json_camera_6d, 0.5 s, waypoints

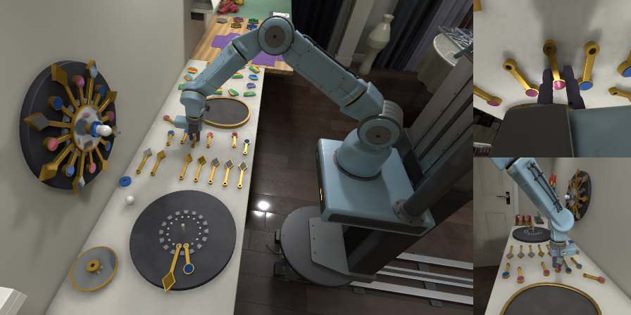R -158 -78 1015, -7 68 73, -99 -14 4, 17. Base. Camera 1514, 6 -68 -73
{"arm": {"position": [-0.158, -0.078, 1.015], "rotation": [-0.135, 0.718, -0.683, -0.989, -0.144, 0.045], "gripper": 0.017}, "base": [0.000, 0.000, 0.000]}

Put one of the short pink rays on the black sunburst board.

{"arm": {"position": [-0.158, -0.077, 1.016], "rotation": [-0.135, 0.718, -0.683, -0.989, -0.144, 0.044], "gripper": 0.000}, "base": [0.000, 0.000, 0.000]}
